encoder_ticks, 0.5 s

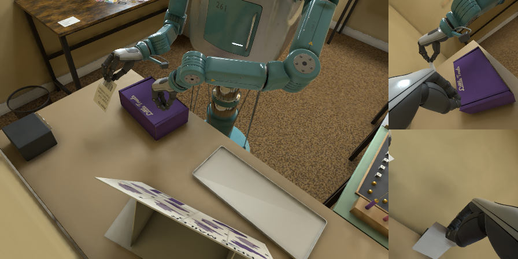R joints -1 13 -20 117 -55 -47 65, 508 -234 195, 72 -18 -67, 62 -25 74, 0, tips 14 40 123, 18 50 125, 5 53 125. L joints 68 16 -76 80 80 -61 -28, 470 -26 162, -1 5 -100, -9 99 5, 0, tips 15 -43 124, 21 -53 125, 4 -50 125. Torso joints 390. Base. Camera 976 357 790, -58 -30 -76, -54 84 8
2036,2192,1820,3375,1424,1515,2785,0,14,40,123,18,50,125,5,53,125,2826,2233,1183,2958,2961,1355,1725,0,15,-43,124,21,-53,125,4,-50,125,390,0,0,2048

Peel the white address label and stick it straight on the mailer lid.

1925,2188,1611,3479,1191,1320,2897,0,18,53,119,19,35,118,5,50,123,2826,2233,1183,2958,2961,1355,1725,0,16,-47,123,21,-51,125,4,-49,124,389,0,0,2048
